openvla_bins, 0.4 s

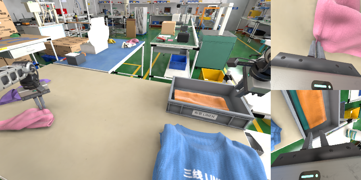R 406 4 489, 15 47 87, 30 -86 41, 24. L -483 84 642, -4 84 54, -70 36 -61, 5. Base. Head 20 34. Camera 448, 0 -83 -57

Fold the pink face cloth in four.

112 125 111 143 117 139 57 135 99 100 132 129 125 16 128 128 128 128 128
